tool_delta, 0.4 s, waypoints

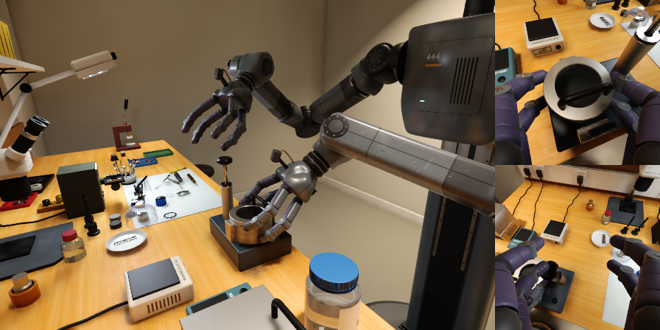R -113 147 709, -54 62 -56, -72 0 69, 100, tips 22 -60 176, 22 60 176, -22 60 176, -22 -60 176. L 1 326 594, -76 64 -10, -13 0 99, 92, tips 22 57 176, 22 -54 176, -22 -53 176, -22 55 176. Camera 1335, -1 31 95, 100 4 0

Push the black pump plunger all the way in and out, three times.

R494501505500500500501t500500500i500500500m500500500r500500500 L500501502500500500483t500469496i500549488m500549488r500449488
